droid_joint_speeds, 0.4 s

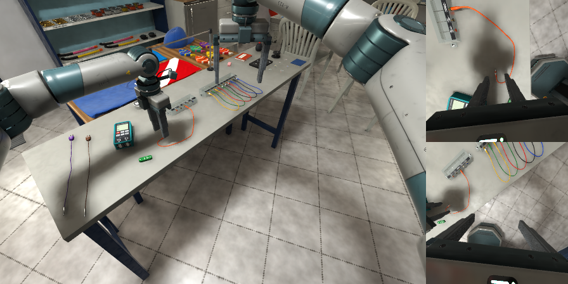R joints 100 15 -81 62 -87 105 -132, 732 -100 230, 0 0 -100, 0 -100 0, 128. L joints 87 30 -88 83 -93 90 -172, 690 179 47, 0 0 -100, -70 -71 0, 44. Torso joints 610. Camera 138 -2 538, 70 -2 -71, -3 -100 0

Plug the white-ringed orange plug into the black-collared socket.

[0.00, 0.00, 0.00, 0.00, 0.00, 0.00, 0.00, 0.00, 0.07, -0.01, -0.18, -0.02, 0.06, -0.12, 0.00, 0.81, -0.001]
